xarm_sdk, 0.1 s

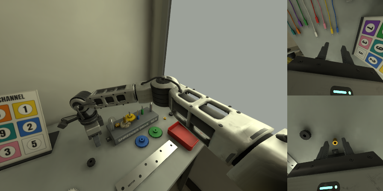R 482 26 25, 0 0 -100, 98 20 0, 42. L 382 366 182, 0 1 -100, 98 -21 0, 40. Base. Camera 122 -40 413, 79 -39 -47, -44 -90 0
right.set_servo_cartesian([481.8, 25.5, 25.4, 180.0, 0.1, 101.6])
right.set_gripper_position(323)
left.set_servo_cartesian([382.5, 366.2, 182.1, -179.8, -0.4, 78.1])
left.set_gripper_position(312)
base.move(0.0, 0.0, 0.0)

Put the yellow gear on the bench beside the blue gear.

right.set_servo_cartesian([482.7, 18.2, 60.8, 180.0, 0.2, 101.6])
left.set_servo_cartesian([382.4, 366.1, 182.2, -179.8, -0.4, 78.1])
